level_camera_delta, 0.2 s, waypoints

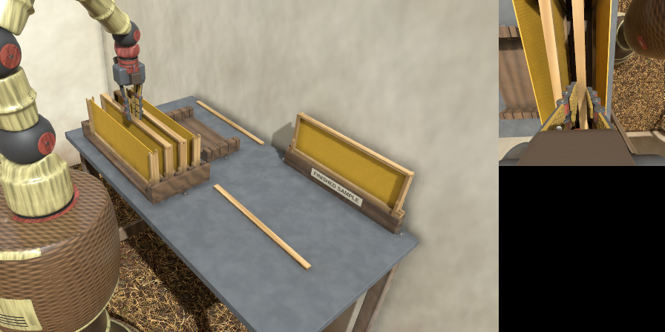R -344 704 1264, 0 100 0, -74 0 -67, 18. Base. Camera 895, 5 58 82, 100 -8 0

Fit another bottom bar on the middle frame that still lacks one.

R500499500500500500490 B500500500
